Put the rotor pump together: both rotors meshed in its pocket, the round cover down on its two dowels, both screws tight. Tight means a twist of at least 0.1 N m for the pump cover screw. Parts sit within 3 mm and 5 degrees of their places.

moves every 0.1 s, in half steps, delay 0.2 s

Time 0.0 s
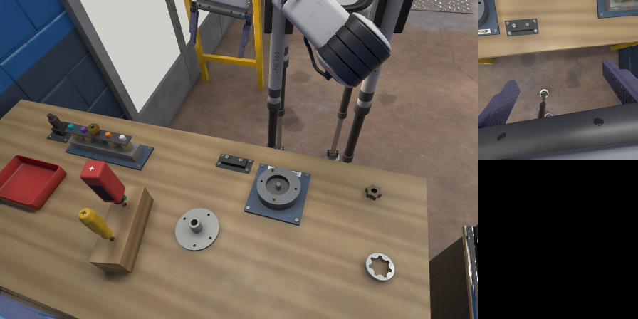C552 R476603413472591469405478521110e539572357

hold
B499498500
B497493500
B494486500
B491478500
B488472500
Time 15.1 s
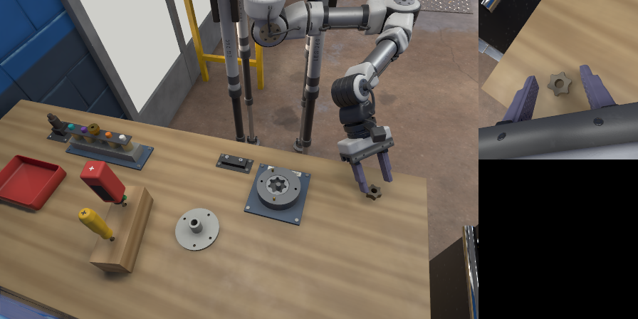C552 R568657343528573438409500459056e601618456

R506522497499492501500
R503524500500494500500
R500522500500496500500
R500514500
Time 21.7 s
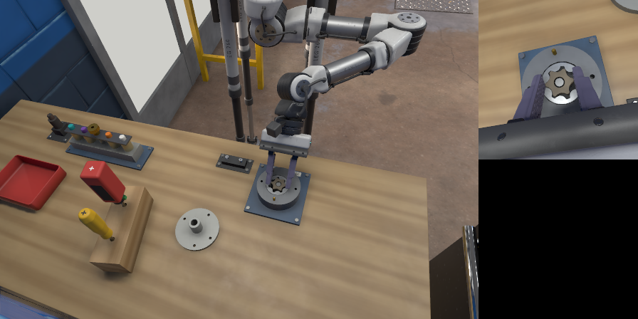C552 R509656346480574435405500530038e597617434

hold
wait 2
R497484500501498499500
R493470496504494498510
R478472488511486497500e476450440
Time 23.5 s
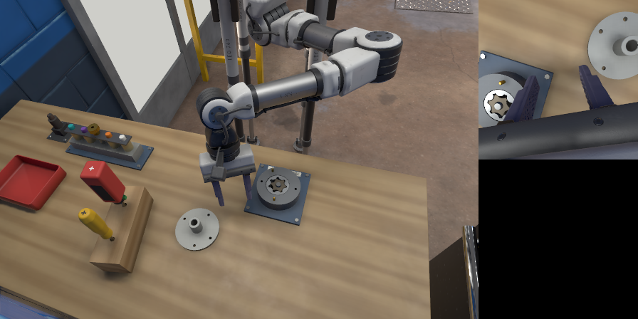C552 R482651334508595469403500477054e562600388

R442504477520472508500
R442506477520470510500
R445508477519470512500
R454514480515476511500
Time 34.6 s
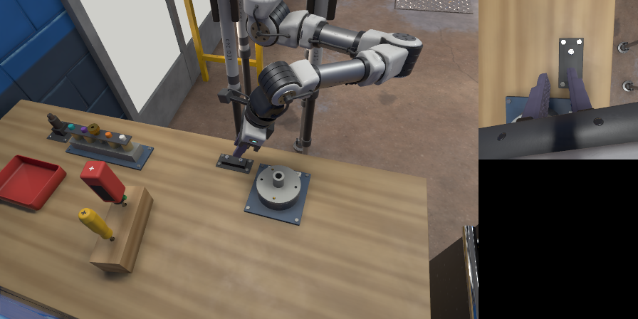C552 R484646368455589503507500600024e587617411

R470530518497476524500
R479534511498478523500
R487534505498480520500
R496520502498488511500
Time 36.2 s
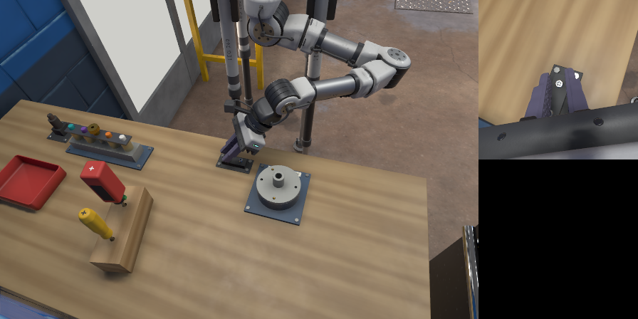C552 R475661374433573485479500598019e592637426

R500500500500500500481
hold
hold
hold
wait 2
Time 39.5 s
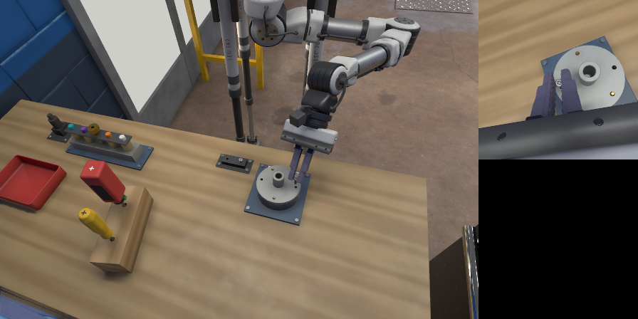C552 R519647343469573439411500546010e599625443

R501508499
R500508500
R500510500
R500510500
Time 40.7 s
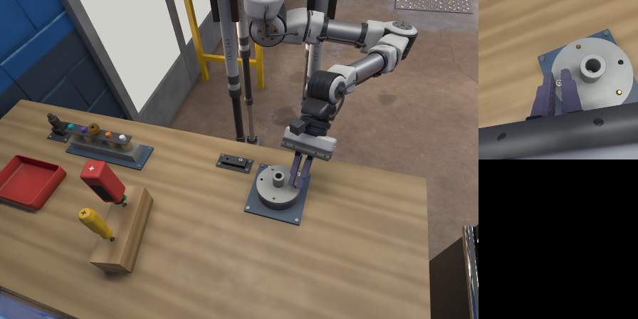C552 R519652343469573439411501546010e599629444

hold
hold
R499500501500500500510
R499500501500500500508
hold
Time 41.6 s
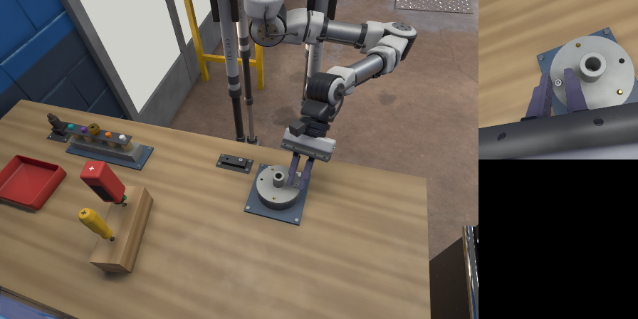C552 R519654343469573439411501545018e599629444

hold
R500480503
R499462510501500499500
R490458526506490497500
R478468542508478497506
R461484551511470497500
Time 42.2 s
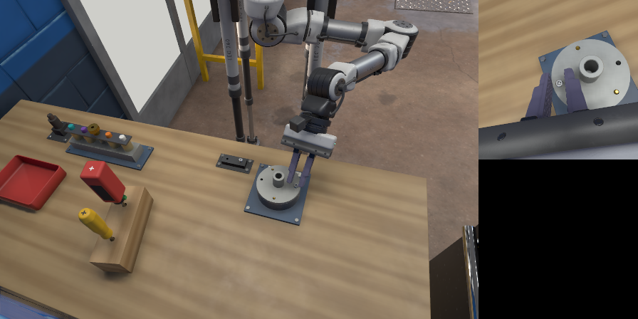C552 R519649344469573439411501545018e599627444

R449500553513466495500
R440512551514464497500
R438518547514464497500
R437522543515464498500
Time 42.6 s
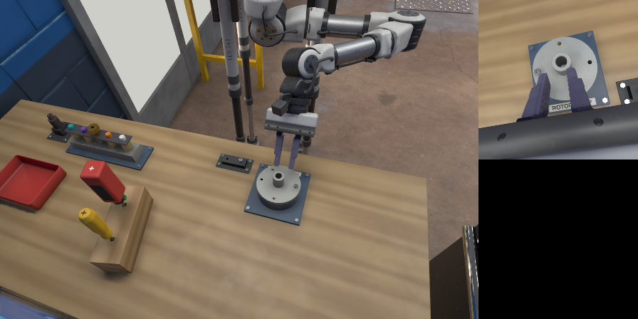C552 R512645354483578440404500527024e598616436

R435526541514464499500
R435528538513464501500
R439530534513466501500
R450528528513472501500
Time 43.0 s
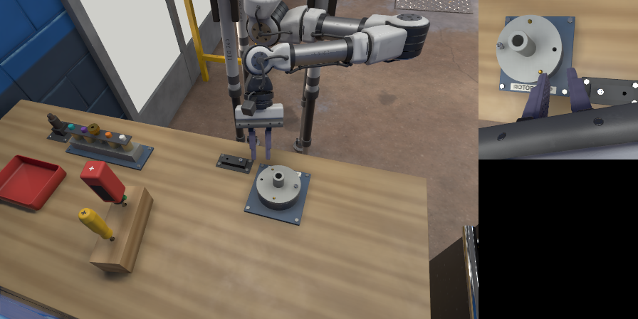C552 R498650363500584446400500501024e587607413

R463524520510480501500e446488446
R479514511504488501500e470484473
Re491492492
hold
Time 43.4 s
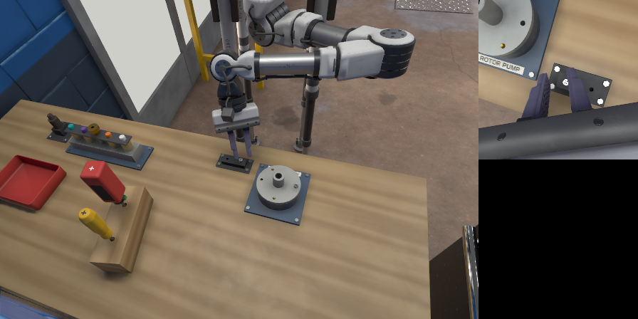C552 R488655369509588453402500482024e573603396

hold
R499508499
R499516499500500500495
R499520499
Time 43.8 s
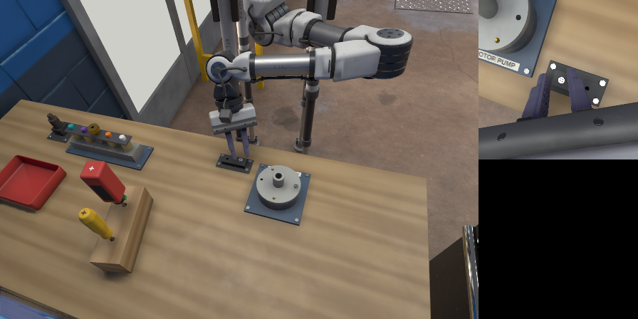C552 R486656370510588454402500478024e571602395

R499518499
R500516500
R500512500
R500506500
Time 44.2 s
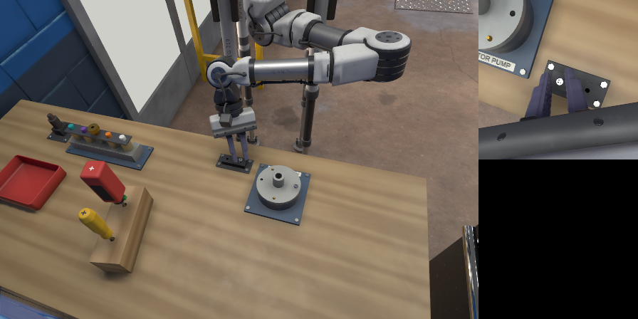C552 R486660369510588454402500478019e571604394

hold
hold
R500500500500502500481
hold
R500500500500500500500
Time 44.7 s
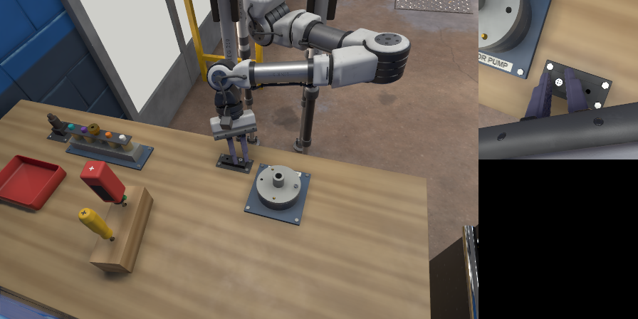C552 R486661369510588454402500478019e571605394

hold
hold
hold
hold
hold
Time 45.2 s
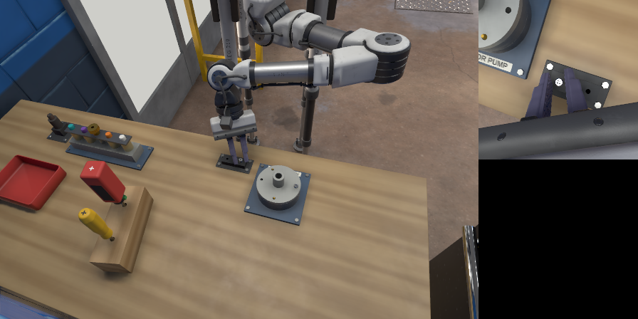C552 R486661369510588454402500479011e571605394

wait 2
R500482500
R501462499
R505442491500506500500
R512432481500510500500
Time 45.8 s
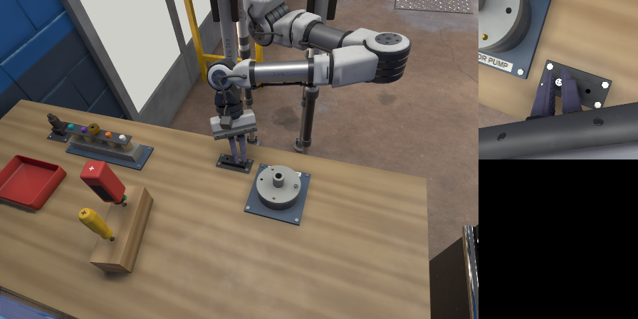C552 R486660369510588454402500479010e571604394

R528440458500514500500
R544458437500514500500
R549480431499514501500
R545498436499512501500
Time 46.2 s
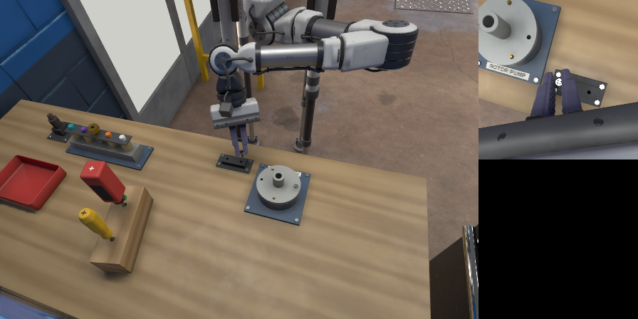C552 R489647365507588453401500485010e576600400

R534508450500510500500
R522512466500508500500
R512508484
hold
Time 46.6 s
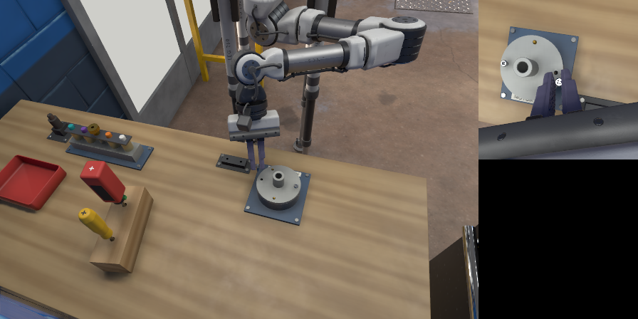C552 R498646352503588453400500494010e583604407

R500500500
hold
hold
R499504499
R499508499
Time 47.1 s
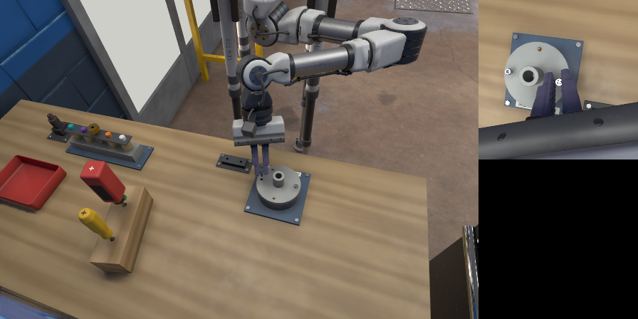C552 R500647349502588453400500496010e584605409

R497510500
R497510500
R499510499
R500510500
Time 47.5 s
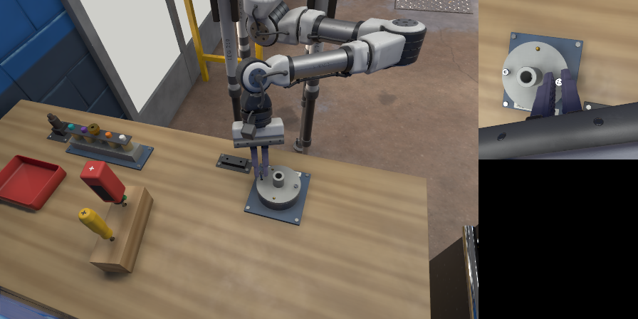C552 R499648349502588453400500496010e584605408

R500508500
R500508500
R500510500
R500510500
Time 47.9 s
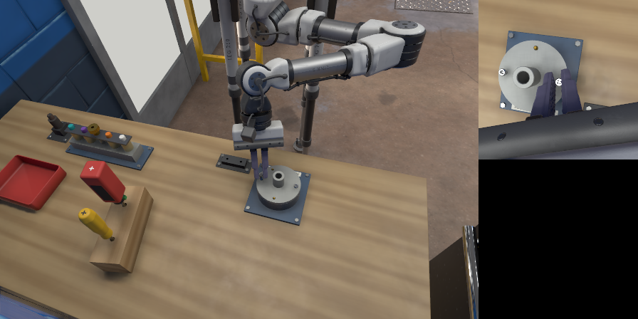C552 R499650349502588453400500496010e584606408

R500510500
R500510500
R500510500
R500510500
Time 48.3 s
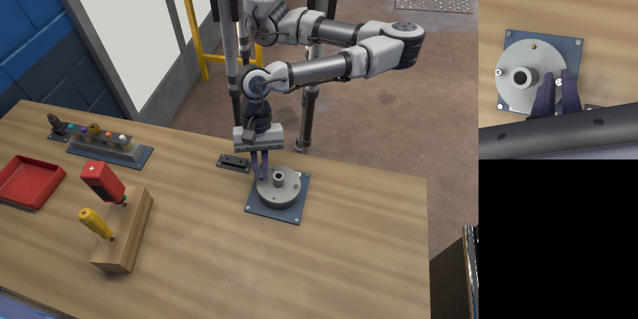C552 R499652349502588453400500496010e584607408

hold
hold
hold
R497500500500500500510
R497500500500500500508
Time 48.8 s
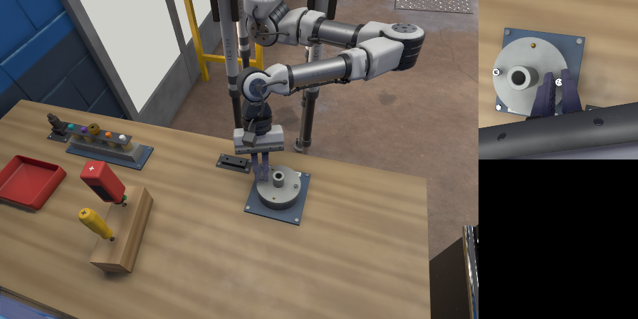C552 R500654349502588453400500496010e584608408

hold
hold
hold
hold
hold
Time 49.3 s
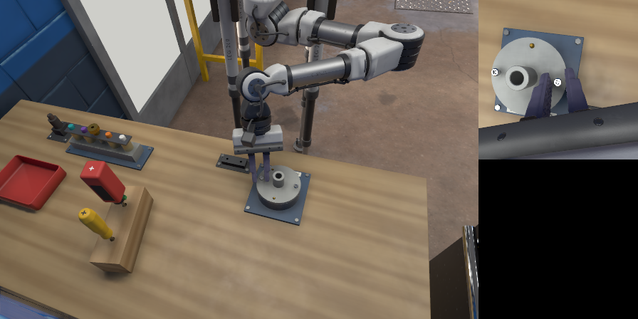C552 R499654349502588453400500496018e584608408

hold
R500482500
R500458500503502500500
R497436500506502500500
R494420500510502501540
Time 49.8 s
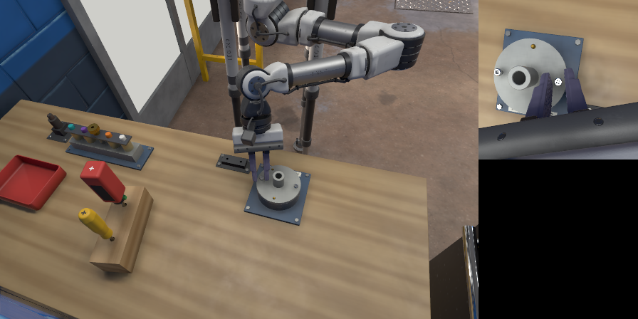C552 R499653349502588453400500496018e584608408

R487406499513504501540
R480400498513504501540
R469400496511504499540
R460404493511502499540e449446464
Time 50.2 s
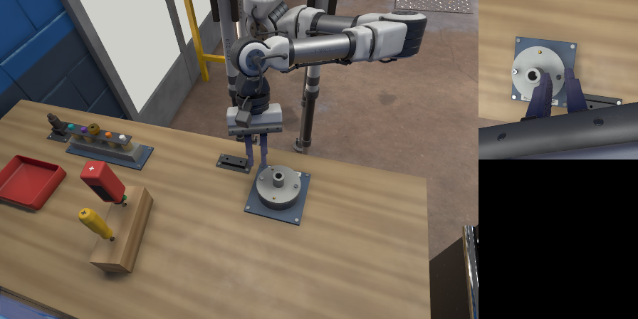C552 R497633349500592460400500498018e581599406

R447410490514502499534e437450456
R436418487514504499500
R423432484511504499500
R413446483511504499500
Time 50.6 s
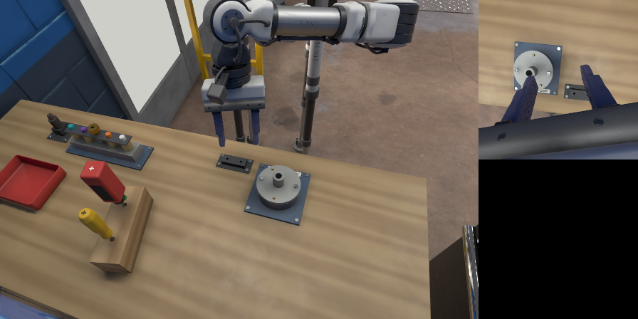C552 R488613348500595469400500500058e570588399

R404462480513504501500
R400474479513504501500
R397486477511502499500
R396494478511502499500
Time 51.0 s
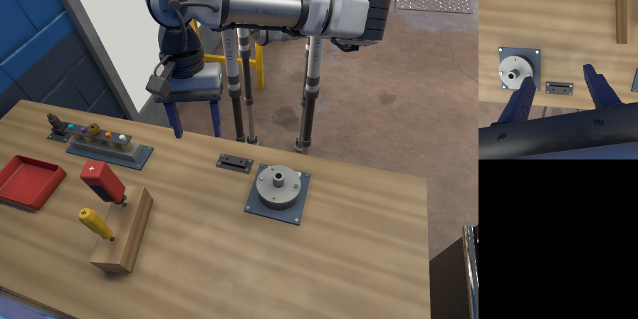C552 R469603344499598479400500504064e551578389

R396500478511504499500
R396502478511504499500
R395504475511504499500
R397506477510504501500
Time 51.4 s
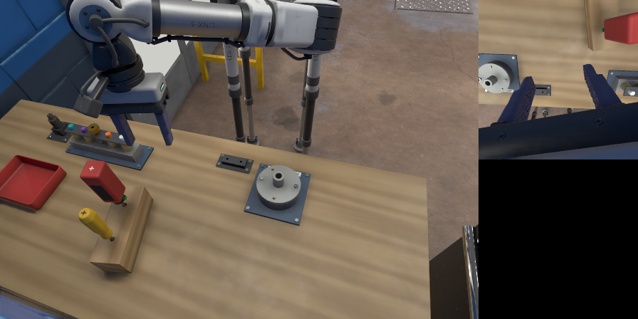C552 R446601340500599488400501506064e528575382

R406510479510504501500
R417512481508502500500
R437516483506502500500
R458518489504502501500
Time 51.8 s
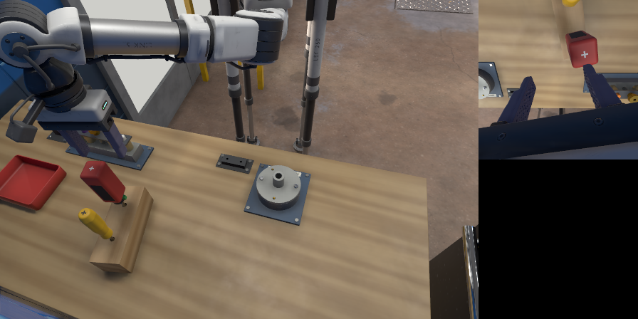C552 R425603336500600497400500509064e502577380

R480512492
hold
hold
hold
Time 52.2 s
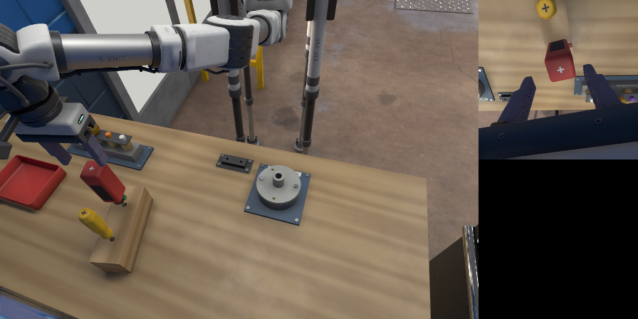C552 R418605334500600500400500510064e488579381

R499510501
R499522504500498497500
R497534506
R497542506500500497500
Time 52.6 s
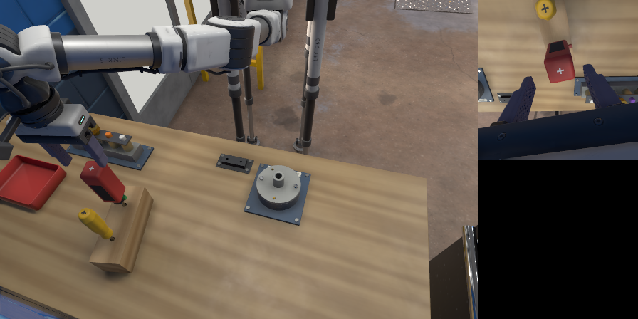C552 R417606334500600500400500510064e489580381

R497548503
R500552500500500500487
R500548500
R500540500
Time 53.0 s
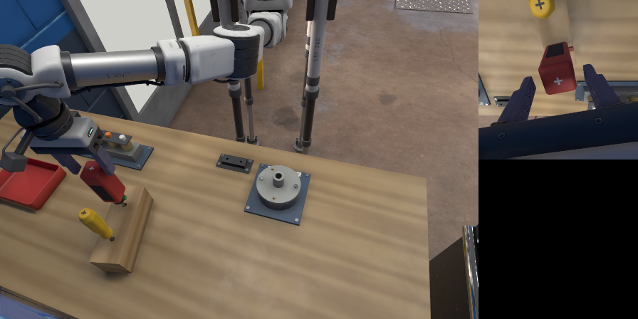C552 R417616335502600500400502509064e491583379

R500530500
R500520500
R500510500
hold
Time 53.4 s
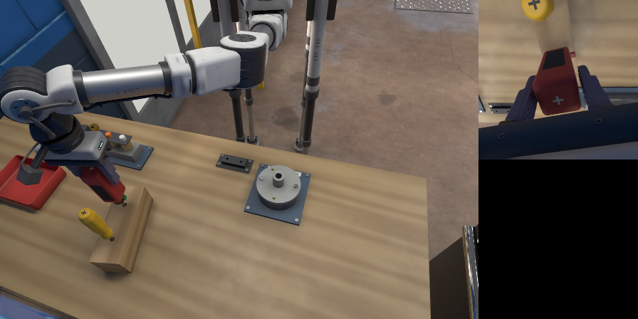C552 R417623335501600500400502509051e494587377

hold
R500500500500500500478
hold
hold
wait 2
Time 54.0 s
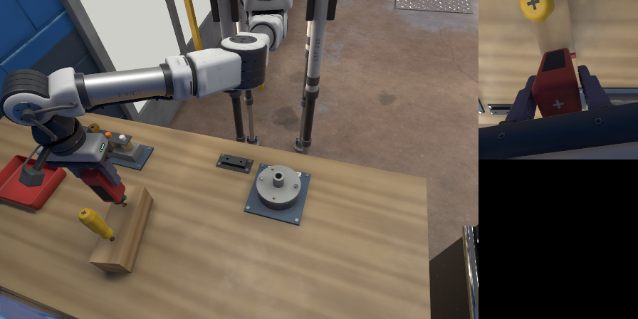C552 R417625335501600500400502509049e494588376

hold
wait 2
R501470501
R501440501
R501412501500500503500
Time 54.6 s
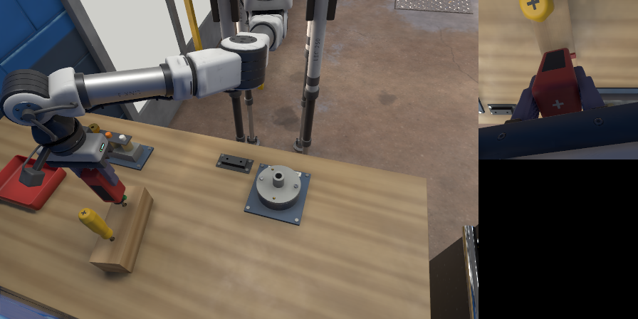C552 R417625335501600500400501509042e494588376

R503404503
R513424504499500501500
R527452506
R554476509e559494492
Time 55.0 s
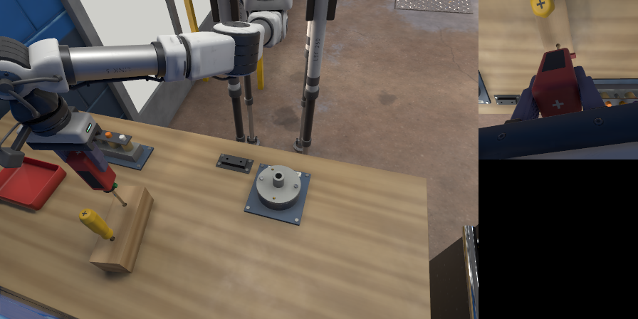C552 R417609335500600500400500509042e490581380

R579486515
R597492521
R606496523
R609498523
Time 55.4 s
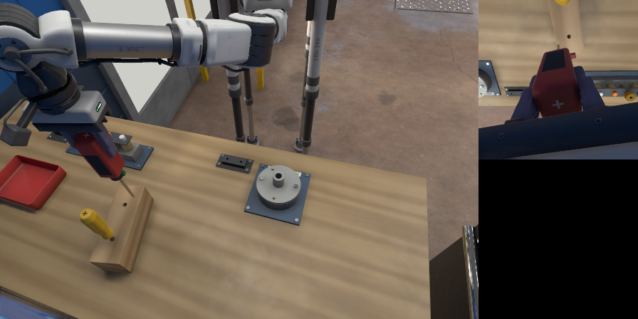C552 R428602337500600499400500509042e501578379

R607500522
R609500523
R609500523
R609500523
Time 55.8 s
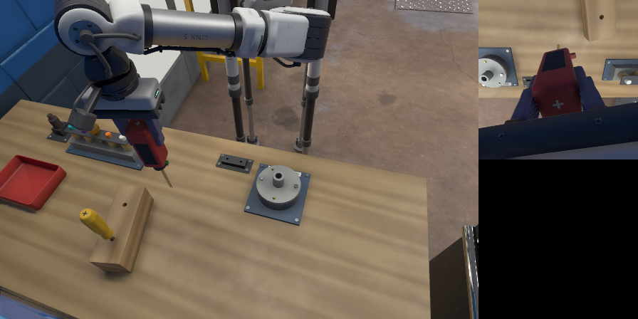C552 R450602342500600499400500509042e526578380

R607500522
R607504522e593496549
R607508522e590496555
R600510521
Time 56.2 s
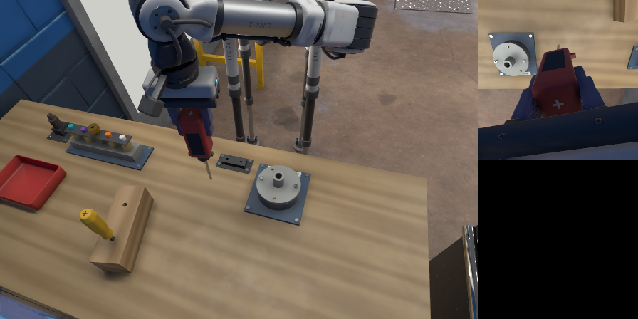C552 R473602346500600499400500509042e547579386

R586514519
R561520513
R539522508e532506527
R519514503e516496518
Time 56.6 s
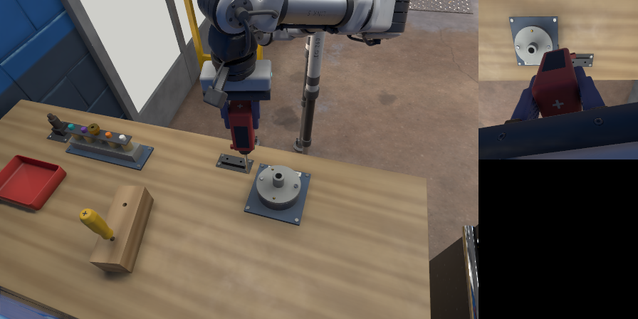C552 R494605350500600499400500509042e565581397

hold
hold
hold
R500506500
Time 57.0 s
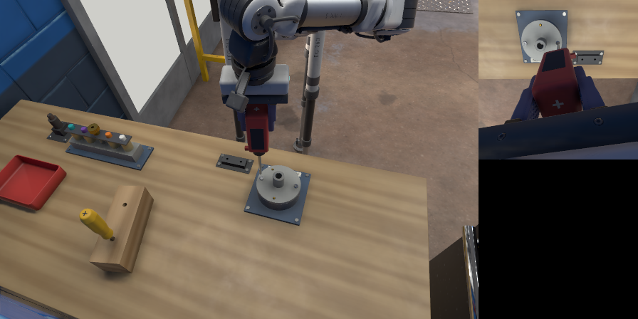C552 R499608351500600499400500509042e569581401

R501514501
R501514501
R500510500
hold
R500500500
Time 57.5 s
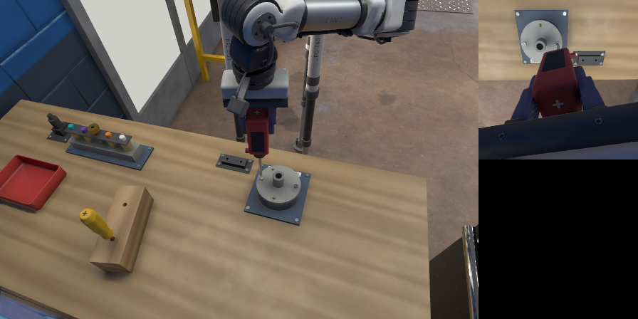C552 R500610351500600499400500509042e570583401

hold
hold
R500502500
R500506500
R500510500
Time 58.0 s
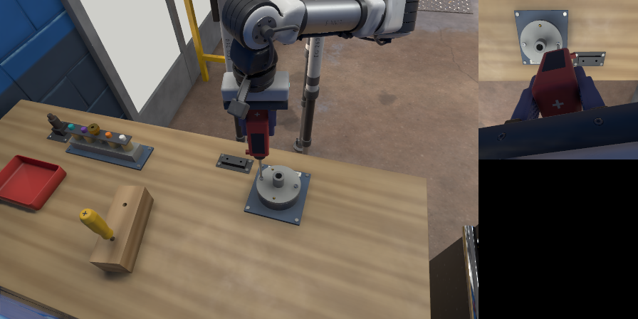C552 R500612351500600499400500509042e570583401

R499512501
hold
hold
hold
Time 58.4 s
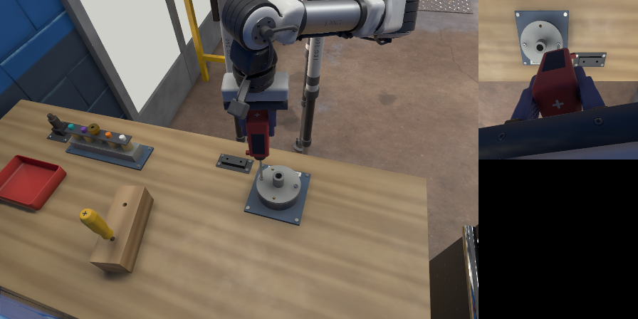C552 R500612351500600498400501509042e570583401

hold
R499512499
hold
hold
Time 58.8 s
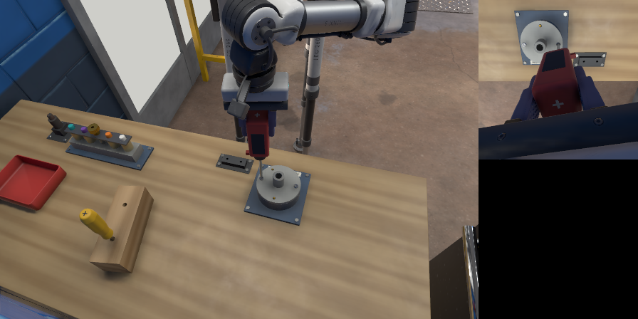C552 R500612351500600499400501509042e570583401

hold
hold
hold
R500512500
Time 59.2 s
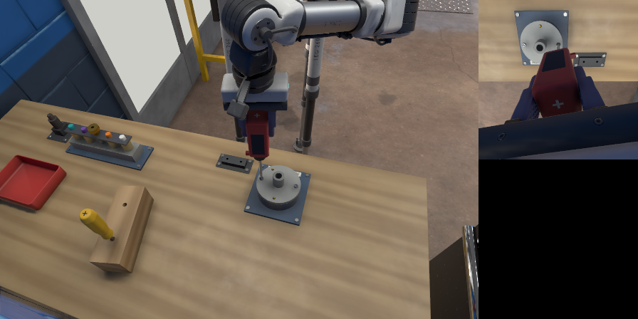C552 R500612351501600499400501509042e570583401

hold
hold
hold
hold
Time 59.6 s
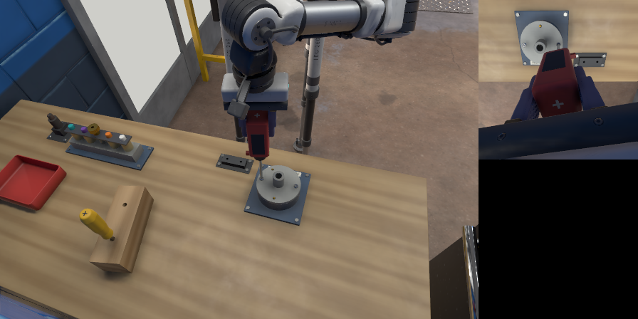C552 R500613351500600498400501509042e571583401

hold
hold
R499512499
hold
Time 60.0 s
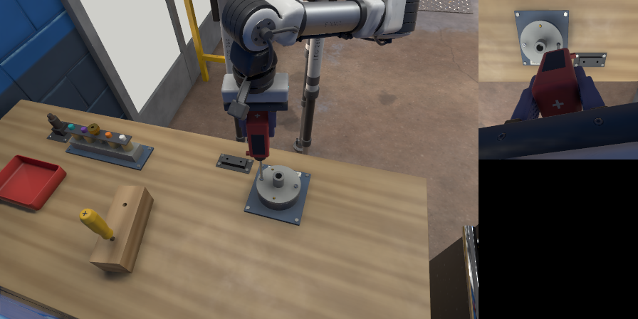C552 R500613351500600499400501509042e571583401

hold
hold
hold
R500510500
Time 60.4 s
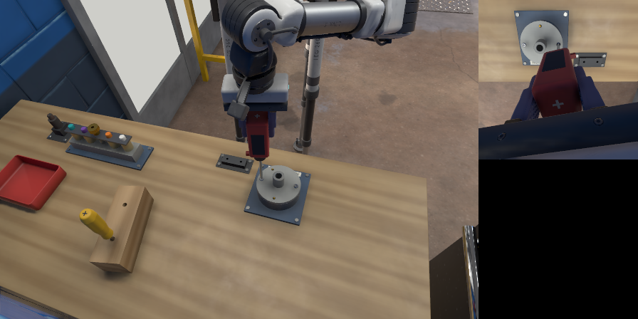C552 R500613351501600499400501509042e570583401

hold
R500512500
hold
hold
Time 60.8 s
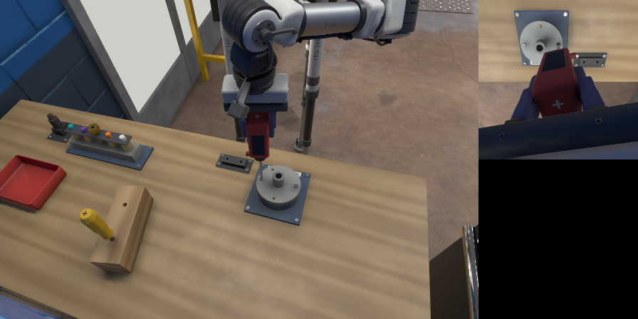C552 R500613351500600499400501509042e571584401

hold
R499512499
hold
hold
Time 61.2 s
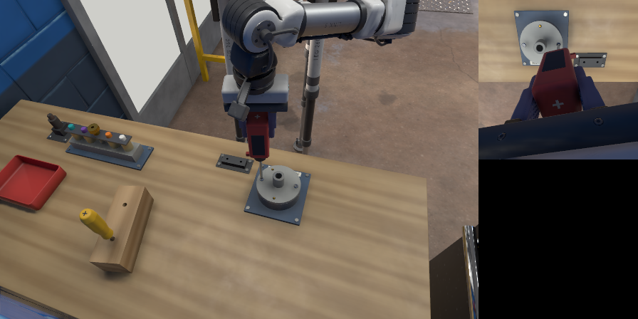C552 R500613351500600499400501509042e571584401

hold
R500512500
hold
hold
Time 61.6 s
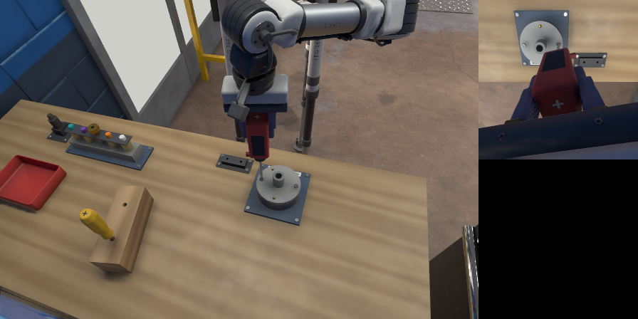C552 R500613351501600499400501509042e571584401

hold
R499512499
hold
hold
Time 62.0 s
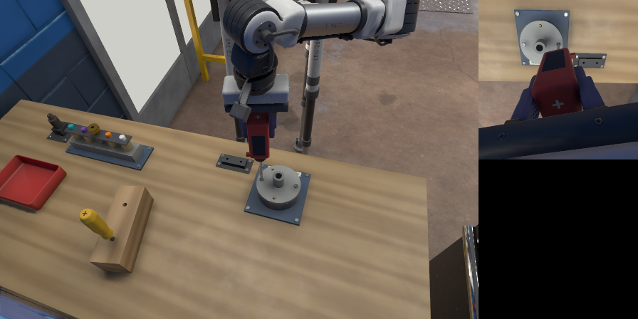C552 R500614351500600499400500506042e571584401

hold
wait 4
R500494500
R501472499
R511442497
